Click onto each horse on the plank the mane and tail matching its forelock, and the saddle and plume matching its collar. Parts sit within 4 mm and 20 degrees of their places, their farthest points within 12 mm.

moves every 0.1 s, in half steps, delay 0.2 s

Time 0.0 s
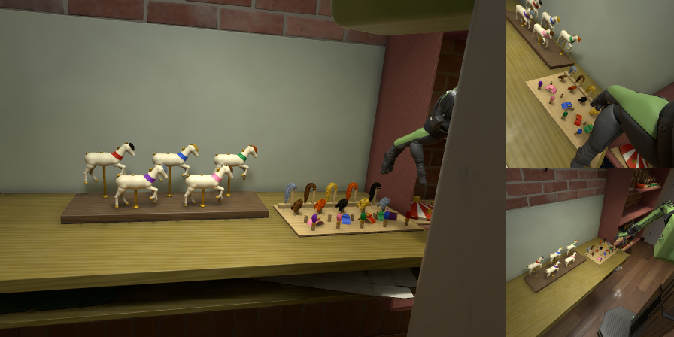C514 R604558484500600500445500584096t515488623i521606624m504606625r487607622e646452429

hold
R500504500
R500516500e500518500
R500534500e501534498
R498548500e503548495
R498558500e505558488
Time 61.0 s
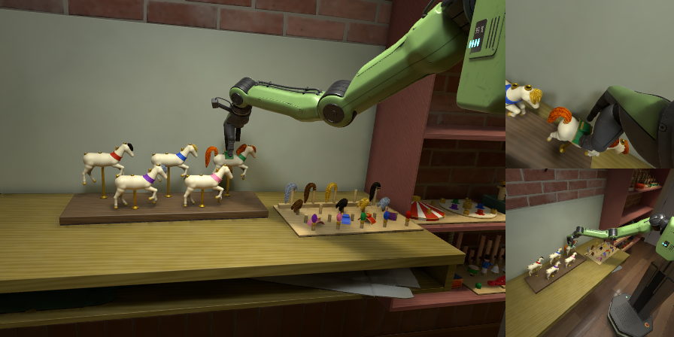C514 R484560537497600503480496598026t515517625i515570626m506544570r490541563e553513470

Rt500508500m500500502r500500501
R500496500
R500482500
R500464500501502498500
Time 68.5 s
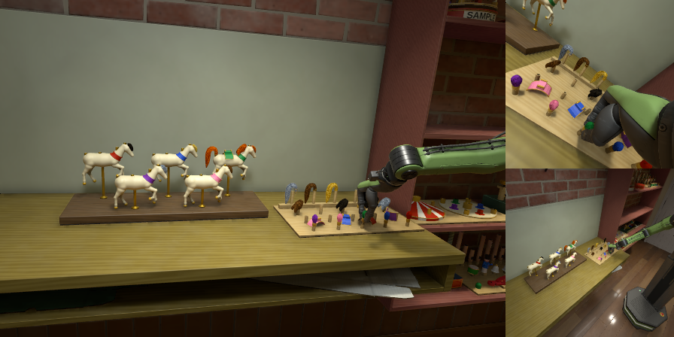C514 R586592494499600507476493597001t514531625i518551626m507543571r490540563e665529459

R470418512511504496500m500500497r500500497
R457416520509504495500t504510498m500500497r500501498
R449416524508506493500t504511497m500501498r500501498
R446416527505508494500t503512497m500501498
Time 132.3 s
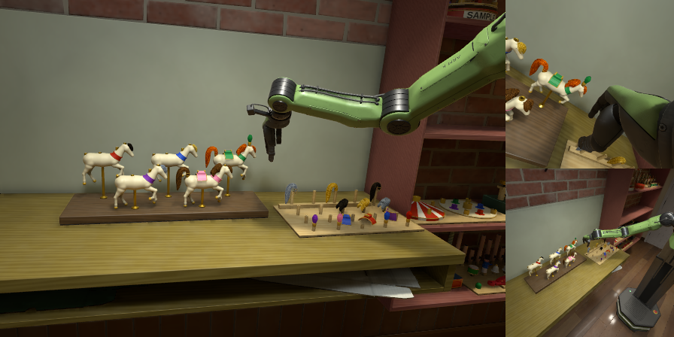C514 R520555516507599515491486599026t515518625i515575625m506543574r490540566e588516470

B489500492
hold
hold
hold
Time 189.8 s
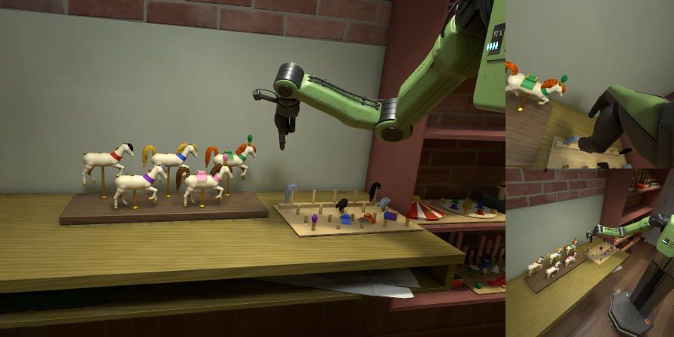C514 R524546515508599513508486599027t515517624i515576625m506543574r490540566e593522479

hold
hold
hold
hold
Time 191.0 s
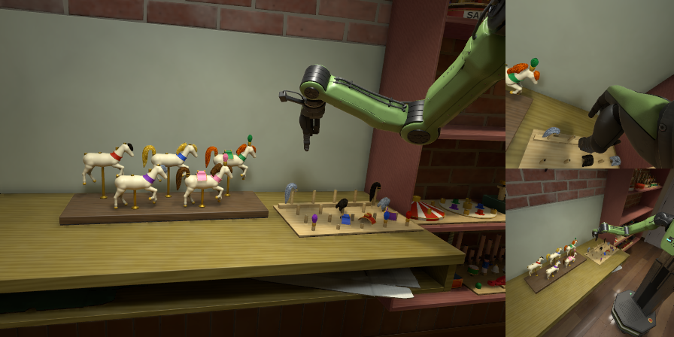C514 R542546517509599513512486598027t515517624i515576625m506543574r490540566e607522478

R545552482506500499500
R557562477
R565570473504500500500
R566572471502500504500
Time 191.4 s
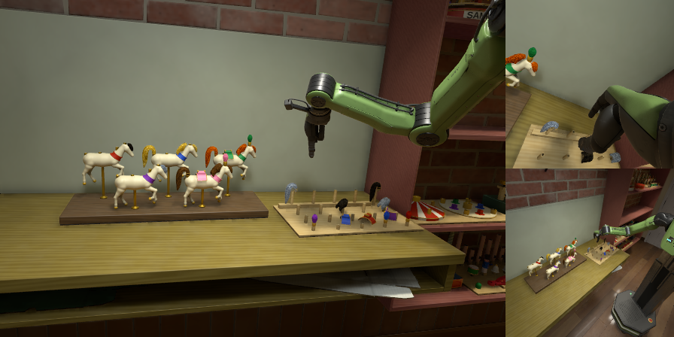C514 R546551516509599514512485598027t515517624i515576625m506543574r490540566e613523477

R565574473
R564572475497498505500
R562570473496500507500
R558566476495502508500
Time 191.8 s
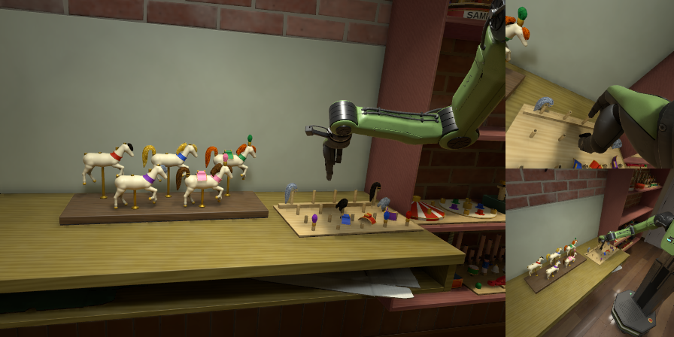C514 R562567510508598517512482598027t515517624i515576625m506543574r490540566e630523476

R546552480496502507500
R530534486495502504500
R514518493
hold
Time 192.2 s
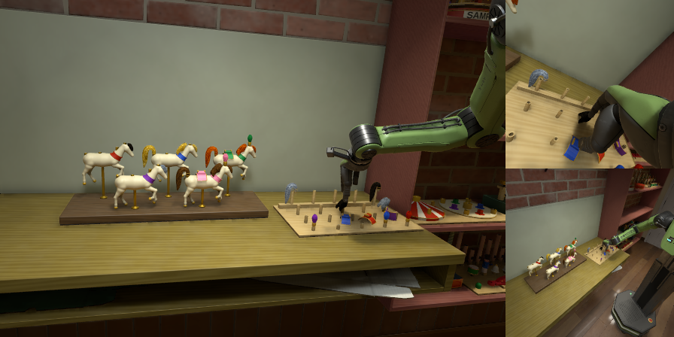C514 R574580505503599514514486598027t515517624i515576625m506543574r490540566e642520474

R501502498
R501502498
hold
hold
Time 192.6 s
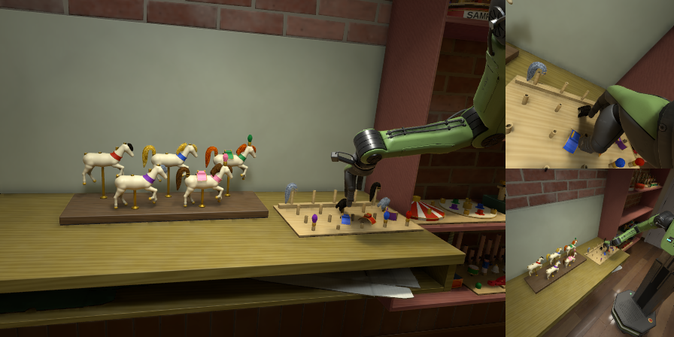C514 R576583504502599513514487598027t515517624i515576625m506543574r490540566e644520473

hold
R500518500496502502500t500505500i500496500
R502538501493506503500
R502550504492506502500t500505500
R501550503492502502500t500504500i500496500
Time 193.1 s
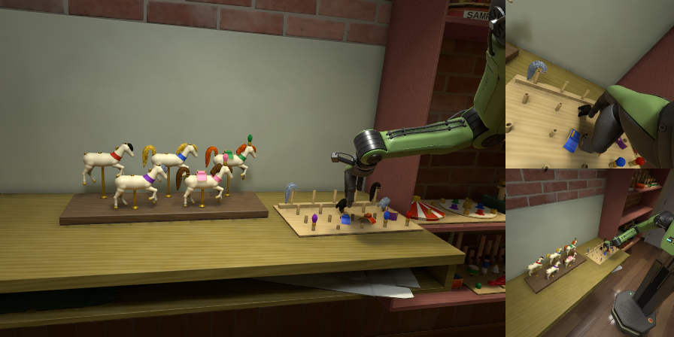C514 R576584504502599512515488598026t515518624i515575625m506543574r490540566e644521472

R500538500493500500500t500504500
R500524500t500504500i500496500
Rt500504500i499496500
R500504500499500502500t500504500
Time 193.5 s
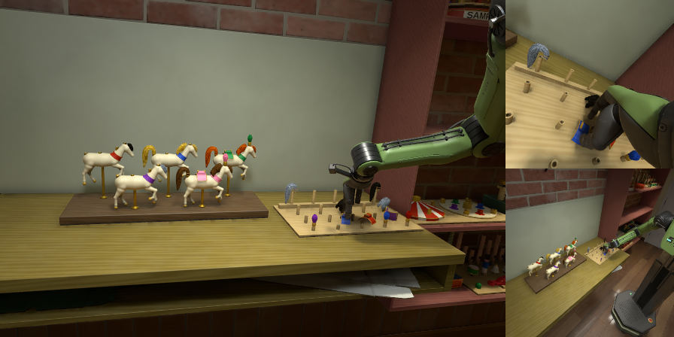C514 R576594504501600506517494598018t515524624i515570625m506543574r490540566e642526468

Rt500504500i500496500
Rt500504500i500496500
R500498500t500504500i500495500
Rt500504500i500496500
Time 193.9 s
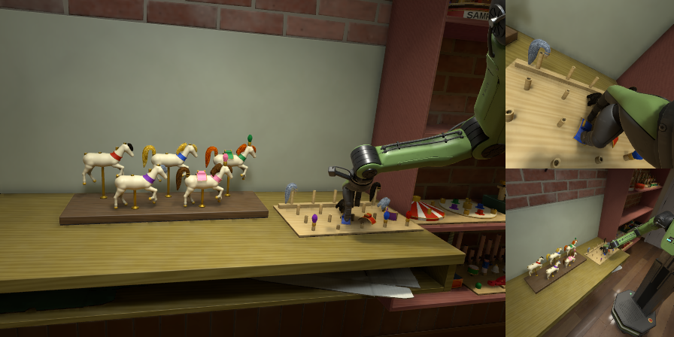C514 R576596504501600505517495598012t515528624i515567625m506543574r490540566e642526468

Rt500504500i501495500
Rt500504500i501495500
Rt500505500i500500499
R500498500500500500500t500502499i500497499
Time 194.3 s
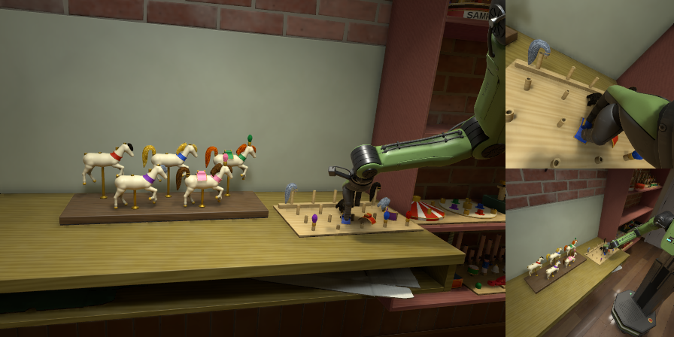C514 R576596504501600505517495598005t515533625i515563626m506543574r490540566e642526468

R500490500503500499500t500506498i501492498m500500499r500500499
R500480500t501510497i502487497m500500497r500500497
R499468497506500499500t501513496i502486496
R497456498507500497500i502488496m500500497r500500497
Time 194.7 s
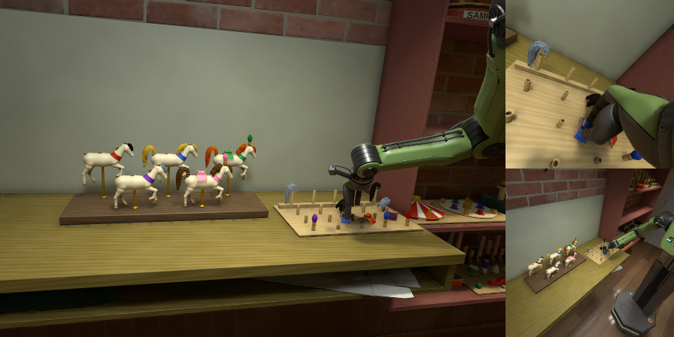C514 R576595504501600506517494598004t515534625i516562626m506543574r490541566e642526468

R482438505509496497500t501514496m500500497r500500497
R464426512510494495500i502488496m500500497
R443424523509492494500m500500497r500501497
R427428529507490493500
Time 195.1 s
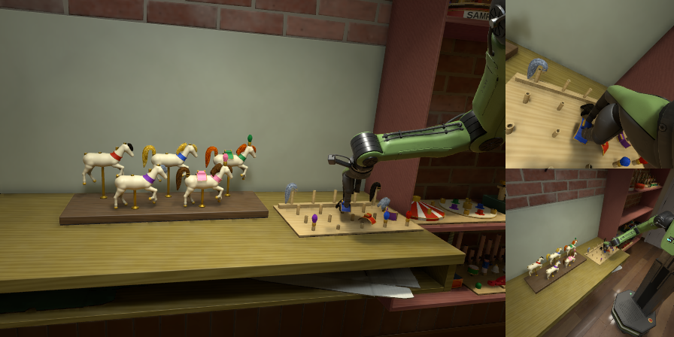C514 R574584505502599512515488598003t515534625i516560626m506544570r490541561e642523471

R419430533504490493500t502513496m500500497r500501497
R419432533502492494500
R421432535499492494500m500500497r500501498
R421432535498492496500
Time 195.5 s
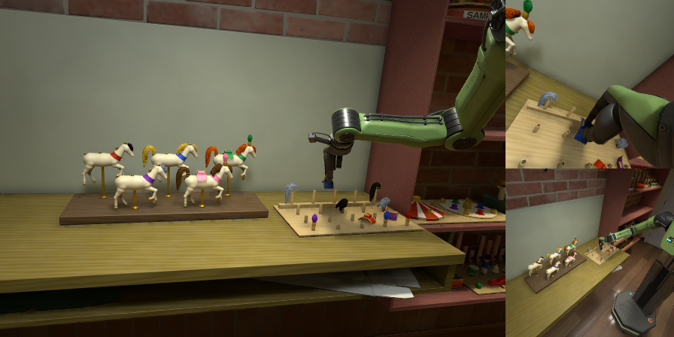C514 R559569511506599516508483598003t515534625i516560626m506544567r490542558e630523475

R420432536497492501500m500501498r500501499
R421432535496492502500
R423432534494490501500
R427436532494488501500
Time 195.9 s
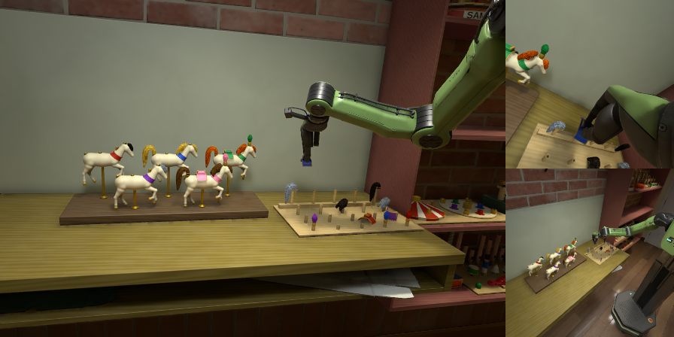C514 R542554519507599514503486599003t515534625i516560626m506544564r490543556e613524477

R443450525496490502500
R462466518498494503500
R480482509
hold
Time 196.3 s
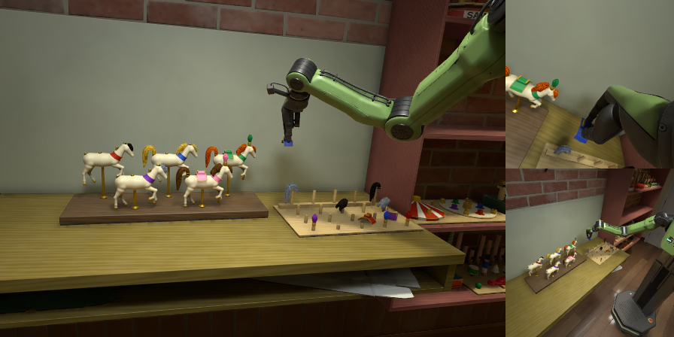C514 R528543525506599510496490599003t515534625i516560626m506545564r490543556e597520477

hold
hold
B504500502
B514500507
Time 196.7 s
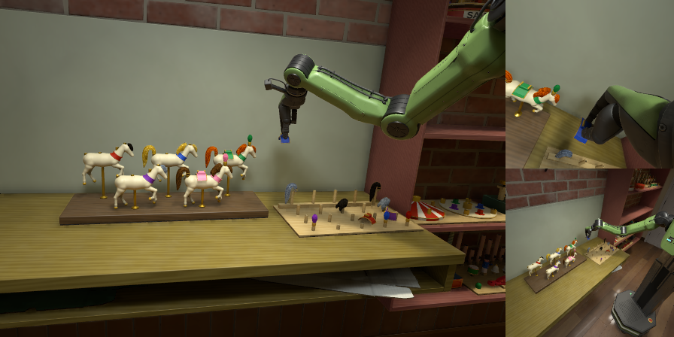C514 R526541525505599510495490599003t515534625i516560626m506545564r490543556e594519477

B528500514
R493504500 B542501522
B553502528
R491504499 B560502531
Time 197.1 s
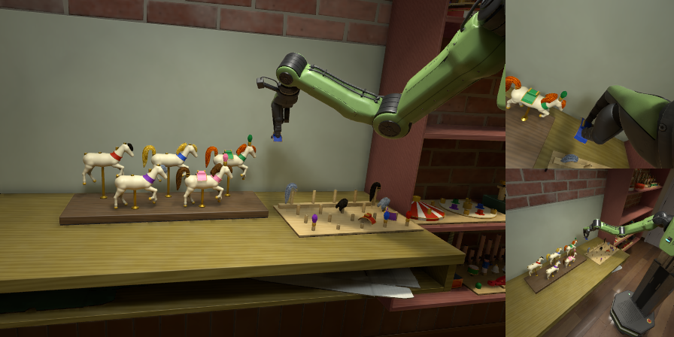C514 R517541525504599510493490599003t515534625i516560626m506545564r490543556e587519478

B563502530
R501498498500498500500 B563502529
B560502528
R501498498500500500500 B552502524
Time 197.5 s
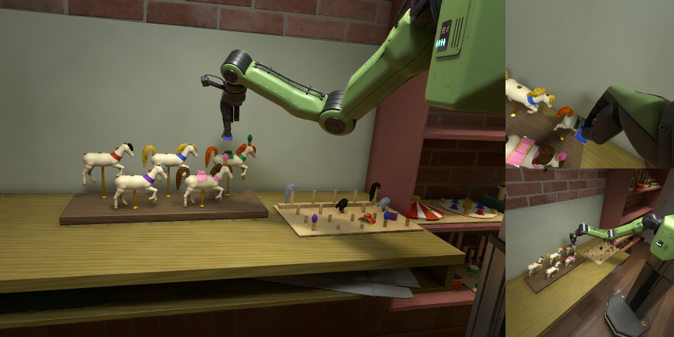C514 R483541519504599511486490598003t515534625i516560626m506545564r490543556e555519478

B542501519
R506498500 B529501512
B515501506
hold
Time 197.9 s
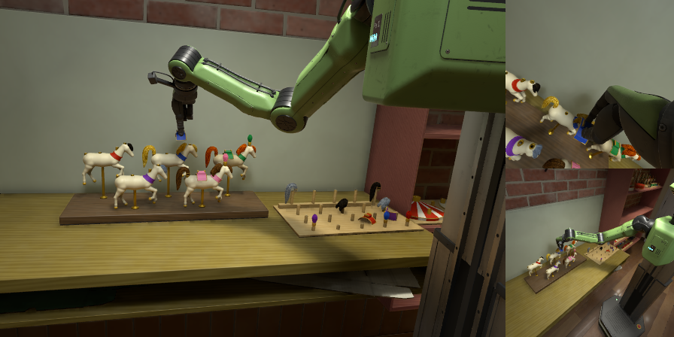C514 R447542511503599511478490597003t515534625i516560626m506545564r490543556e525519476

R506496500
hold
hold
hold
